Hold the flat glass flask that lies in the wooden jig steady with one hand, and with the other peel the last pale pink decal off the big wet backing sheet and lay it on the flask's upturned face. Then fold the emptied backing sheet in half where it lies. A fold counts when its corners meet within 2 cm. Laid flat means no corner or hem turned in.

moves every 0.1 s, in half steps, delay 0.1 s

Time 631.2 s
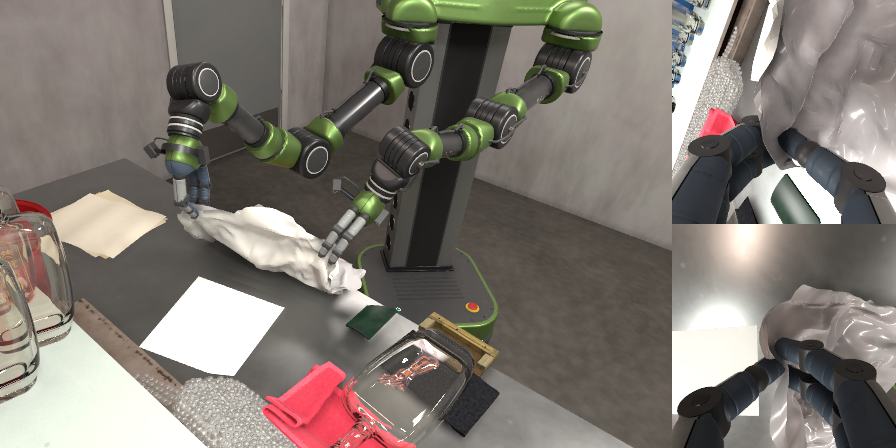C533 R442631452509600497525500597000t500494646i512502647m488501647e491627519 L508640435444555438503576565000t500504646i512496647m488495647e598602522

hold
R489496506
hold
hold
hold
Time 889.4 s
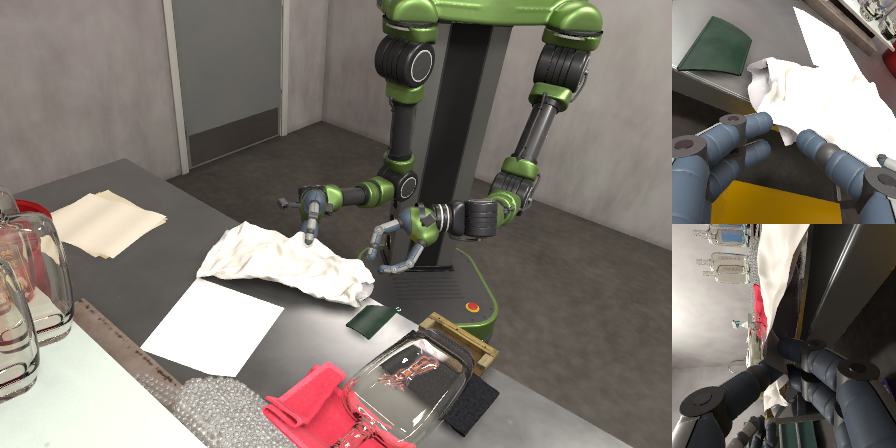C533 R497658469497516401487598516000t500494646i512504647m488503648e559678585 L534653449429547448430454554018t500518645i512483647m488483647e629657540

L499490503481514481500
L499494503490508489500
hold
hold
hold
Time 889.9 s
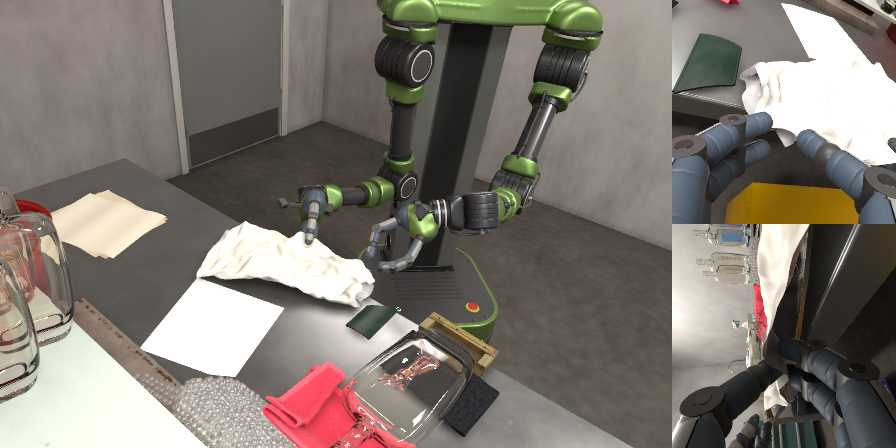C533 R497658469497516401487598516000t500494646i512504647m488503648e559678585 L533651449430550449430467563018t500518645i512483647m488483647e628655537

R501498497500502500500 L502498499500502500500
R499498492500506500500 L501498497
R500498487500508500500 L500498494
R500498487500508500500 L498498494500502500500
R500498487498508501500 L498496494
R500496487498508501500 L498496492
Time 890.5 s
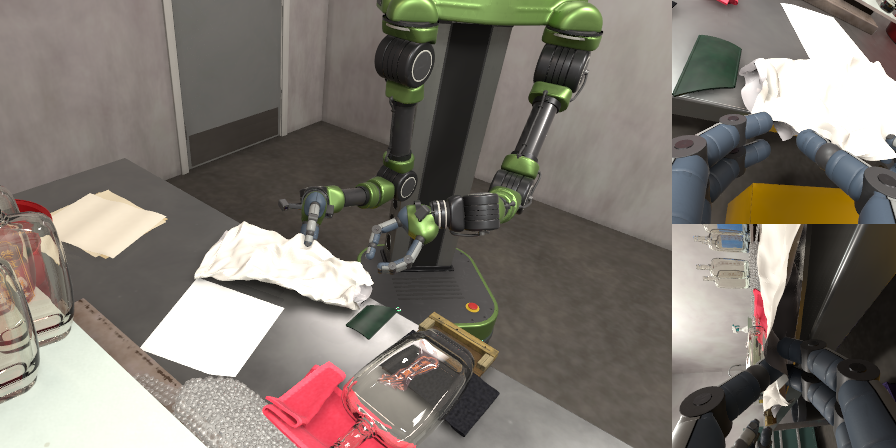C533 R497658467494516402487598517000t500494646i512504647m488503648e559678585 L533651448430550449431467564018t500518645i512483647m488483647e627654536

R500496487500508500500 L499496490500504500500
R498496488500508500500 L498498488
R496498487500508500500 L496498487500504500500
R496498487500508500500 L495498485498504501500
R496498487500510500500 L495496485498504501500
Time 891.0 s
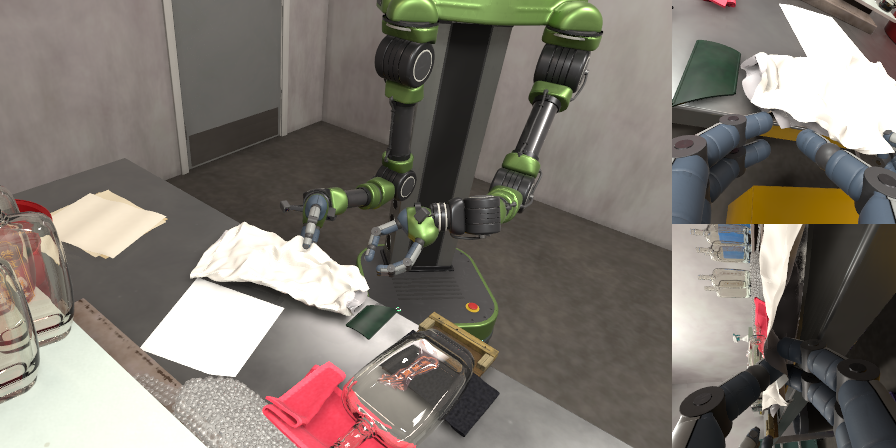C533 R496657464489516402488598517000t500494646i512504647m488503648e558678585 L532651446429550451432467565018t500518645i512483647m488483647e627651534

R496496489500508500500 L495498485500504500500
R499496490500508500500 L496498487500504500500
R498496492 L496498487
R498496494500504500500 L496498487
R499496496 L496498487500502500500
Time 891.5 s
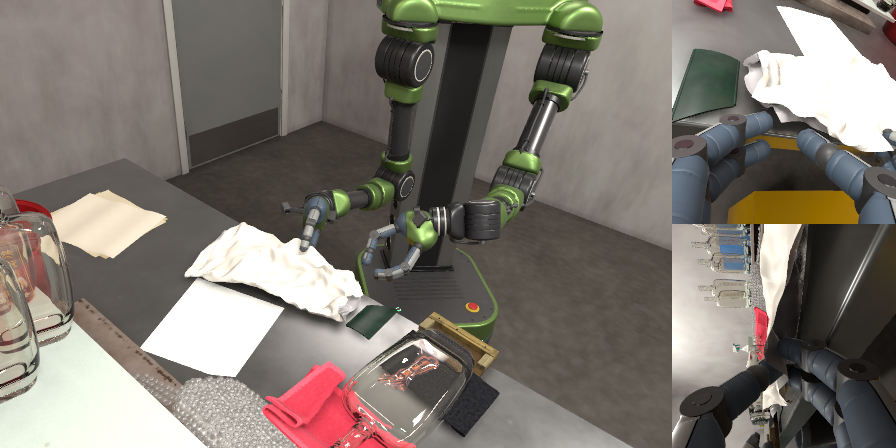C533 R495657462483516403489598518000t500494646i512504647m488503648e557678585 L531651442427550453434467567018t500518645i512483647m488483647e625647530

R499496496500504500500 L496496487
L496496487500502500500
hold
R500498500
hold
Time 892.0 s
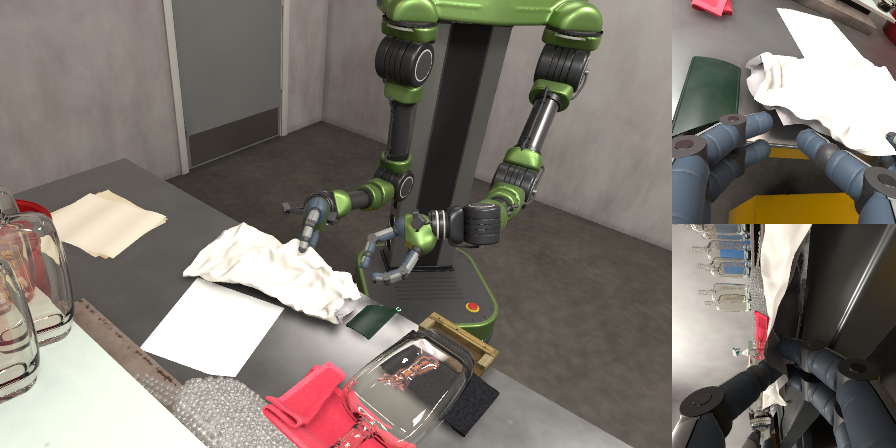C533 R495657461481516403490598518000t500494646i512504647m488503648e557678585 L530651439427550454435467568018t500518645i512483647m488483647e624644527

hold
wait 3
R502498506
R501498508
R500498513
R500498513
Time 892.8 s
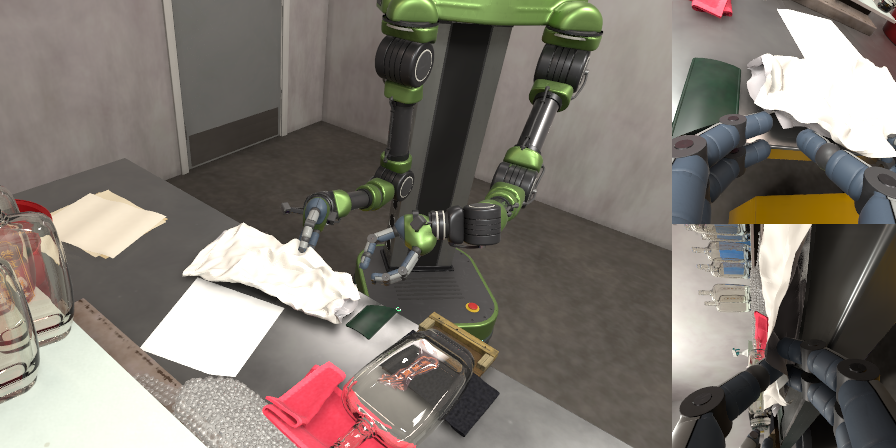C533 R494657461481516403490598518000t500494646i512504647m488503648e557678585 L530651439427550454435467568018t500518645i512483647m488483647e624644527

hold
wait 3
Rt500516492i500487494m500486493
Rt500508495i500494496m500494495
Rt500496498i500505498m500506498
Rt500489500i500511499m500512499
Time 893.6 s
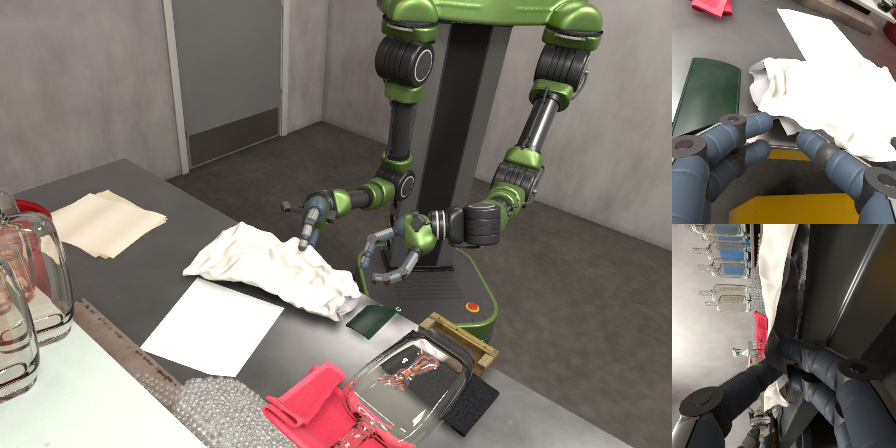C533 R494657462481516403490598518000t500494645i512504647m488504647e558678586 L530651439427550454435467568018t500518645i512483647m488483647e624644527

Rt500488501i500512500m500512500
R501498502i500513501
Rt500497500i500512502m500504500
Ri500511502m500501500
Ri500510503
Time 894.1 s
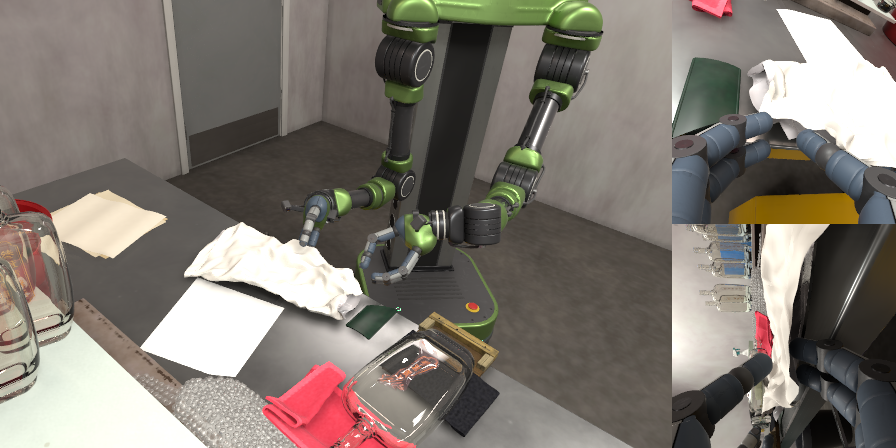C533 R495657463481516403490598518014t500483645i512513645m488516646e558678586 L530651439427550454435467568018t500518645i512483647m488483647e624644527

Ri500510503
Ri500511503
Ri500511503
hold
Ri500511503
Ri500512503
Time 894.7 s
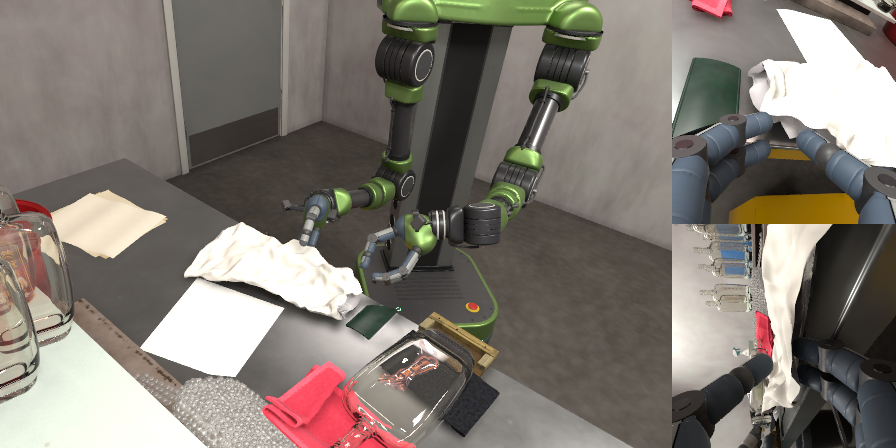C533 R495656463481516403490598518014t500483645i512514645m488516646e558678586 L530651439427550454435467568018t500518645i512483647m488483647e624644527

hold
Ri500512504
hold
Ri500512504
Ri500512503
hold
R499504503
R501504508
R503504516
R505504522i500512502
R506502525 L501498502
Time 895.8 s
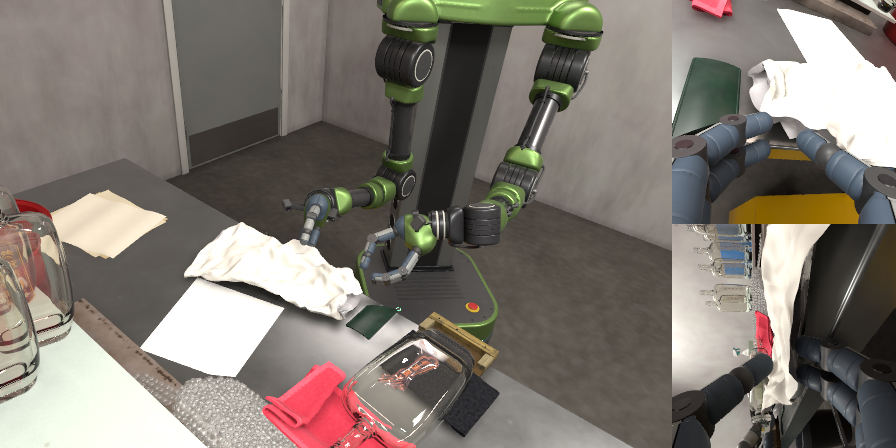C533 R495657464481516403490598518016t500483645i512517648m488516646e558678586 L530651439427550454435467568018t500518645i512483647m488483647e624644527

R506502532i500508501
R506500538i500505501
R506500544i500502500
R494496546500500506500i500493498
R468490550505500515500i500491498
